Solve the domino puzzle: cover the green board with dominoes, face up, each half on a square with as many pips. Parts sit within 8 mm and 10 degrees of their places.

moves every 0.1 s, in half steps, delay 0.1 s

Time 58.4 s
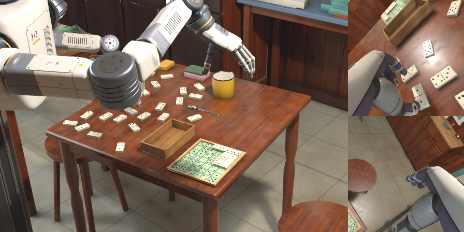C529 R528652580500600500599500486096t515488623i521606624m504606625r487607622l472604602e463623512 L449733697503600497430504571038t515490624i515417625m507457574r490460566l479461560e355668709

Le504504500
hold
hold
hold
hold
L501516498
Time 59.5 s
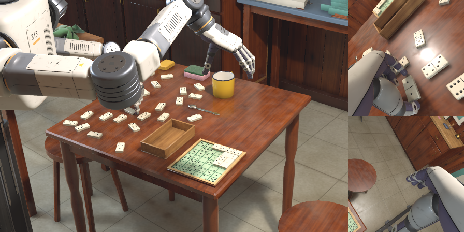C529 R528652580500600500599500486096t515488623i521606624m504606625r487607622l472604602e463623512 L448741698501600499431502573034t515487624i515420625m507457574r490460566l479461560e356672707

Lt500496500i500504500
hold
Lt500497500i500503500
Lt501493499i501507499m500500498r500500498l500500498
Lt501489499i501511499m500500497r500500497l501500497
L500494500t501489499m500500497
L500478500t501487498i501512498m500500497r500500497l501499497
L508462493500506500500m500500497r500500497
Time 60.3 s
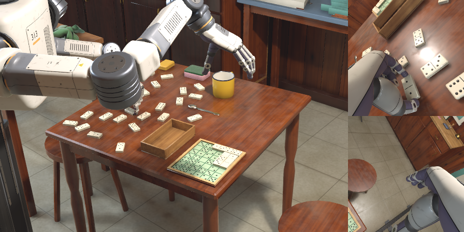C529 R528652580500600500599500486096t515488623i521606624m504606625r487607622l472604602e463623512 L448741698501600499431502573029t515484624i516424626m507457572r490460563l479461557e356672707

L520452477501520503500m500500497l500500498
L540454454502532504500m500500497r500500497l500500498
L564464428503540502500
L579478414503542502500m500500497r500499497l500499498
L583486407503542502500
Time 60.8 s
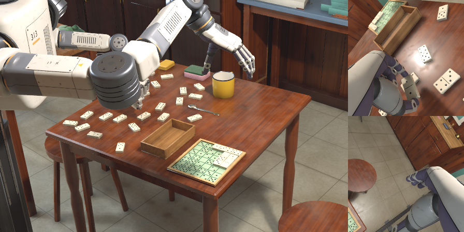C529 R528652580500600500599500486096t515488623i521606624m504606625r487607622l472604602e463623512 L455731689500600500446500584029t515484624i516424625m507457567r490460559l479460554e365670715

L581488406503542502500m500500497r500499498l500499498
L580486407503540502500
L580486407504542500500e640534480
L583490407504542500500m500499499r500499499l500499499e636548455
L585494403503542499500
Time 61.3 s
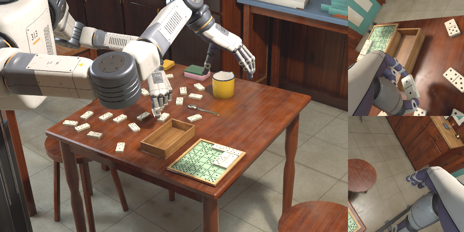C529 R528652580500600500599500486096t515488623i521606624m504606625r487607622l472604602e463623512 L475728667499600505480495598029t515484624i516424625m507457564r490459557l478459552e400674719

L585496403503542499500
L583498402504542498500
L583498402504542498500
L582502404504542498500
L581510406504542498500
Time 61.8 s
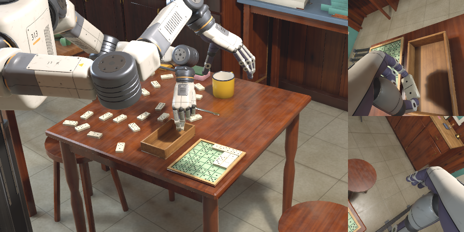C529 R528652580500600500599500486096t515488623i521606624m504606625r487607622l472604602e463623512 L496728643501600508517491598029t515484624i516424625m507456563r490458556l478458551e432684700

L580514407504540498500
L579514409504540498500
L570512418504536498500
L556514433504528498500
L536516456502516497500
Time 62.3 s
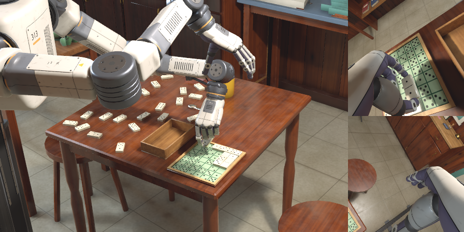C529 R528652580500600500599500486096t515488623i521606624m504606625r487607622l472604602e463623512 L518731619506599511551488585029t515484624i516424625m507456563r490458556l478458551e461678668

L518520480501508498500
L504518498
hold
hold
hold
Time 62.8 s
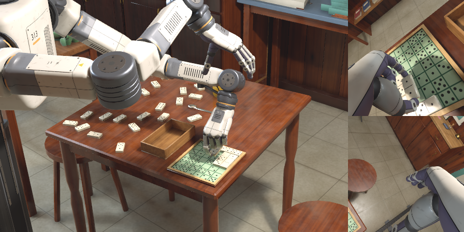C529 R528652580500600500599500486096t515488623i521606624m504606625r487607622l472604602e463623512 L521735615507599511556487582029t515484624i516424625m507456563r490458556l478458551e463676663

L499510502499498497500
L501520503
L500522504499498497500
L500516500
L501508498
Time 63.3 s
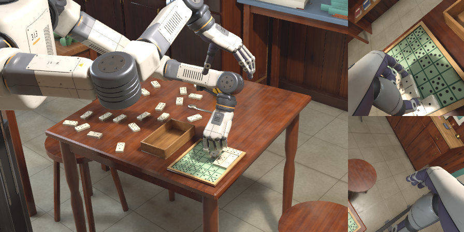C529 R528652580500600500599500486096t515488623i521606624m504606625r487607622l472604602e463623512 L521738615509599511555486582029t515484624i516424625m507456563r490458556l478458551e462678663

L505502496t500491499i500509499r500499500
Lt500497500i500503500
L504500498t500501500i500499500r500501500
Lt500503500i501497500r500501500
Lt500504500i500496500
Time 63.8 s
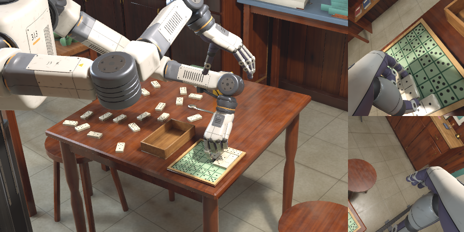C529 R528652580500600500599500486096t515488623i521606624m504606625r487607622l472604602e463623512 L522739615509599511555486583031t515485624i515423626m507456563r490457556l478458551e463677662

hold
L500500500i500497500
hold
L502500501i500498500
L502498504
L505498507
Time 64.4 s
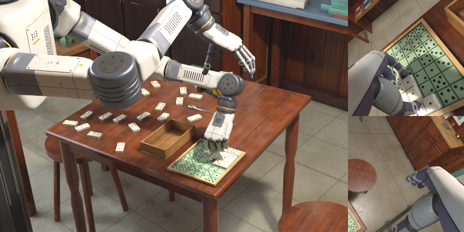C529 R528652580500600500599500486096t515488623i521606624m504606625r487607622l472604602e463623512 L522738615509599511555486583037t515489624i516419626m507456563r490458556l478458551e463677662

L506498510m500501503r500501502l500501501
L504500509t500499500m500500506r500501506l501503503
Lm500500506l501502505
L500498500t500501500i500499500m500500506r500501504
L498498495m500500505r500501503l500500502
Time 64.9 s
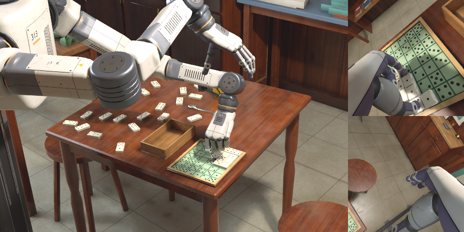C529 R528652580500600500599500486096t515488623i521606624m504606625r487607622l472604602e463623512 L523738616509599511555486583036t515488624i515418626m507456568r490459561l479461554e463677663

L497492494r500500502l500500502
L498480496m500500502r500500502
L495472509500494500500m500500501r500500502l500500502
L491470525497480498500l500500502
L482474552495470497500m500500501r499500502
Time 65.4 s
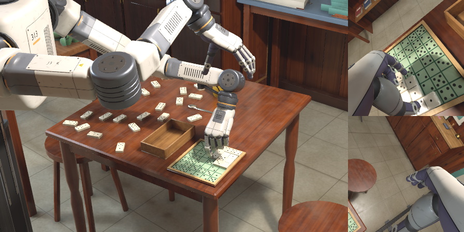C529 R528652580500600500599500486096t515488623i521606624m504606625r487607622l472604602e463623512 L523735616509599511554486583038t515490624i515417626m507456573r491460564l478461557e463677664

L472478578495466497500
L462486603495466497500l501500501
L456494618495468497500
L454494626495468497500
L452488625495468497500
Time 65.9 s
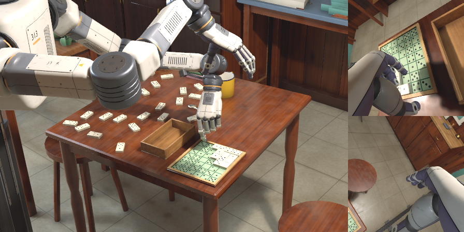C529 R528652580500600500599500486096t515488623i521606624m504606625r487607622l472604602e463623512 L515730636509599509529489595038t515490624i515417626m507456574r490460566l479461559e448682687

L452488625498466496500
L451492626498466496500
L453502627498466496500
L454510626496468495500
L452514625498466496500
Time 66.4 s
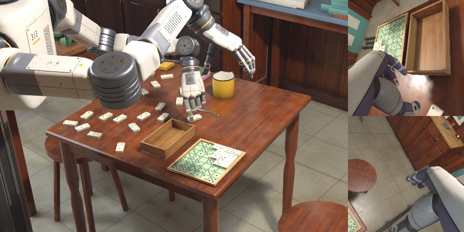C529 R528652580500600500599500486096t515488623i521606624m504606625r487607622l472604602e463623512 L503728668510599509500491600038t515490624i515417626m507456574r490460566l479461560e424678711

L452510625498466496500e408464549
L453506627498466495500e411466539
L451504626498468495500e417470529
L450502628500468496500
L450500628500466496500
